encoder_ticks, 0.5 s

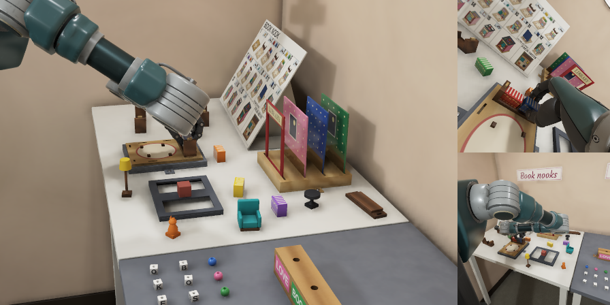R joints 46 43 -84 121 0 -99 104, 480 -127 860, 22 -12 -97, 86 -45 25, 18, tips 15 31 124, 24 64 125, 7 64 125, -10 42 56, -22 42 51. Torso joints 746. Base. Camera -440 -1279 1462, 62 67 -40, 74 -68 1
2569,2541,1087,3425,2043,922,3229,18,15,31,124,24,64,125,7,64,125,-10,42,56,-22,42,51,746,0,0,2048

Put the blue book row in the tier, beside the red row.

2565,2537,1079,3413,2035,931,3237,22,15,28,124,24,67,125,6,67,125,-10,41,56,-21,41,51,746,0,0,2048
